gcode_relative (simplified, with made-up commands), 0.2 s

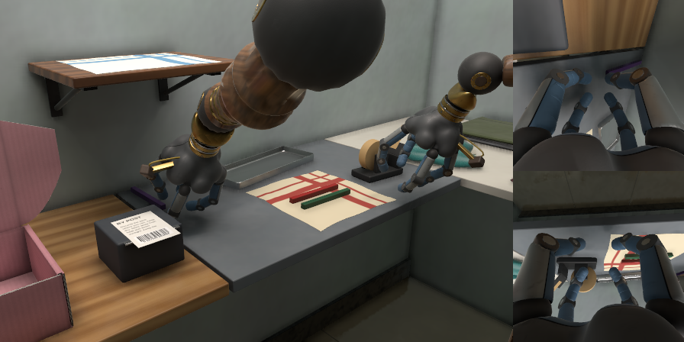R 361 -101 60, 50 4 -86, 61 69 38, 72, tips 0 -46 179, 46 0 179, 0 46 179, -46 0 179. L 592 371 44, 61 4 -79, 51 75 43, 41, tips 0 30 178, 30 0 179, 0 -31 179, -30 0 179. Base. Camera -232 771 432, 75 -56 -34, -60 -80 -1

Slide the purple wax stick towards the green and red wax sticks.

T2 G91 G1 X35.2 Y7.9 Z-4.9 A0.0 B0.0 C0.0 S41.8
